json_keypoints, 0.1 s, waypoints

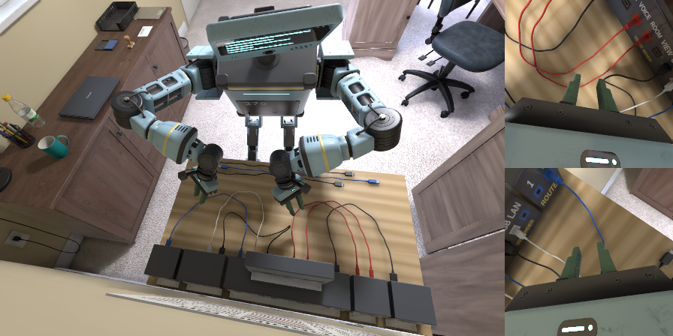R 514 -243 104, 34 -36 -87, -72 -69 0, 31. L 540 126 101, 40 31 -86, 62 -78 0, 31. Base. Camera 849 62 932, -49 -12 -86, -9 99 -8
{"right": {"points": [473.2, -199.2, 208.4, 532.8, -225.0, 104.4, 496.0, -260.0, 104.4]}, "left": {"points": [491.7, 88.6, 204.1, 555.7, 106.5, 101.0, 524.2, 146.2, 100.8]}, "base": [0.0, 0.0, 0.000]}

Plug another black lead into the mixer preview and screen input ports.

{"right": {"points": [427.1, -211.5, 194.4, 476.2, -254.4, 90.5, 430.9, -277.1, 90.9]}, "left": {"points": [449.9, 132.0, 190.5, 505.0, 168.4, 87.1, 463.1, 196.9, 87.2]}, "base": [0.0, -0.2, 0.000]}
